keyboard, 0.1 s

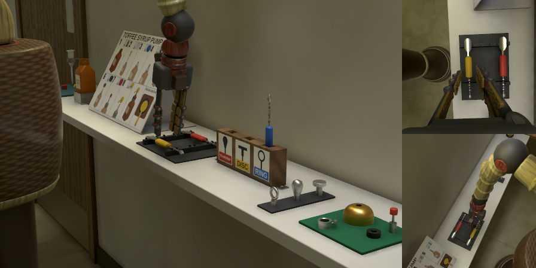R -95 410 1652, -13 97 22, 86 0 52, 38. Camera 482, 0 25 97, 100 1 0

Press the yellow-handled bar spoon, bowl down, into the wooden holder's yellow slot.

-
